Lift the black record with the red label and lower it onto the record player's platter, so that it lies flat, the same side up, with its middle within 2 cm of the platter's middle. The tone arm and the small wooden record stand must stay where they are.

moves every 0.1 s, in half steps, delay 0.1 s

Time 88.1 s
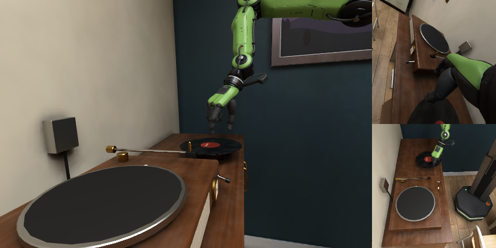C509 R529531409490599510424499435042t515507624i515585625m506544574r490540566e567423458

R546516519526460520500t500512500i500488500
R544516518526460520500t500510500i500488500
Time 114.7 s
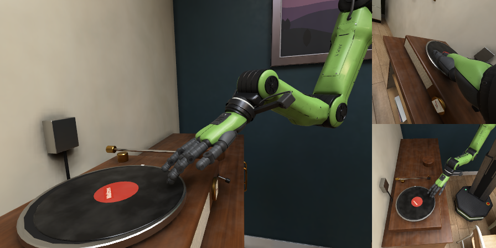C509 R514543346494599492407491463022t555604574i527643597m505638616r482645597e600519396

R540424518m499510491
R551428523m500507494
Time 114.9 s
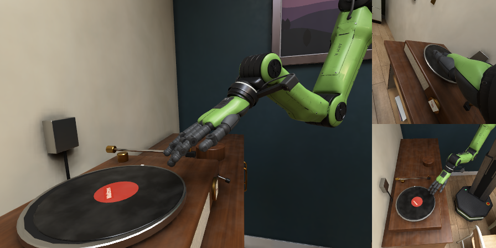C509 R517533347494599492407491464027t555604574i527643597m505648607r482645597e600518396

R561440529m500504496
R561454529
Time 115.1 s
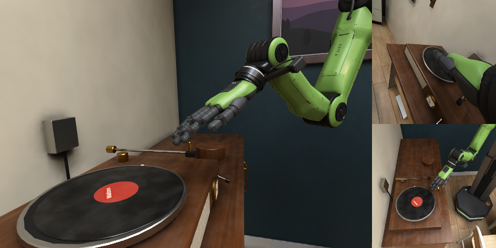C509 R523526350494599492407491464029t555604574i527643597m504652604r482645597e601519397

R551470523
R534482515500500498500
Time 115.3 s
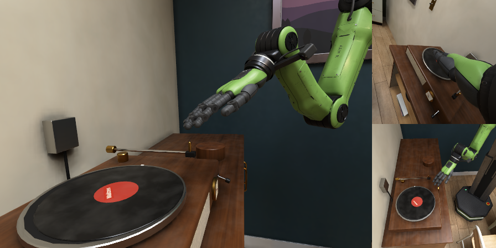C509 R528522352494599492407491464029t555604574i527643597m504653603r482645597e602520397

R517494508
hold
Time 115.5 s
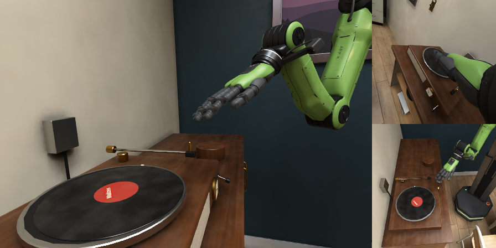C509 R532520354494599492407491464029t555604574i527643597m504653602r482645597e604521398

hold
hold
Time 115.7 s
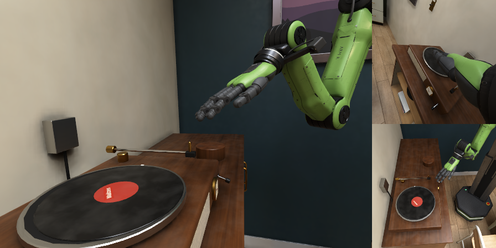C509 R532520354494600492407492464029t555604574i527643597m504653602r482645597e604521399

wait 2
R500498498
hold
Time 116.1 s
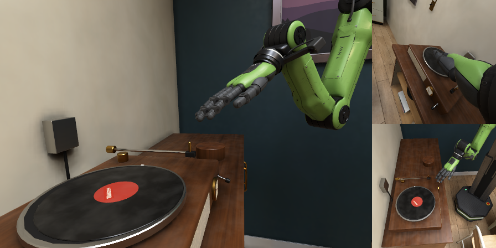C509 R532520354494600492407492464029t555604574i527643597m504653602r482645597e604521398

hold
hold
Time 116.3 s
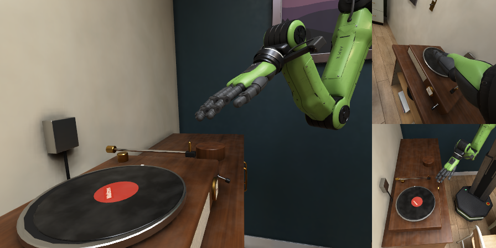C509 R532520354494600492407492464029t555604574i527643597m504653602r482645597e604521398

hold
hold
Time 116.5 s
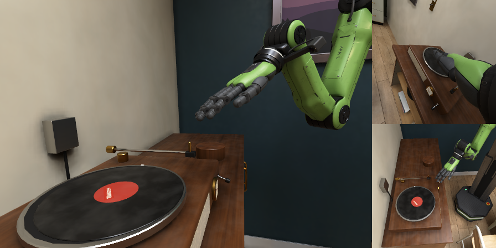C509 R532520354494600492407492464029t555604574i527643597m504653602r482645597e604521398

hold
hold
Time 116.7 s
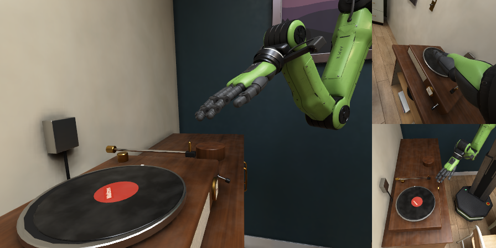C509 R532520354494600492407492464029t555604574i527643597m504653602r482645597e604521398

hold
hold
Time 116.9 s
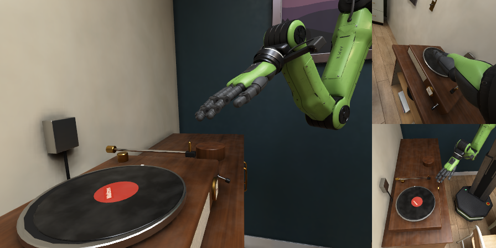C509 R532520354494600492407492464029t555604574i527643597m504653602r482645597e604521398

done
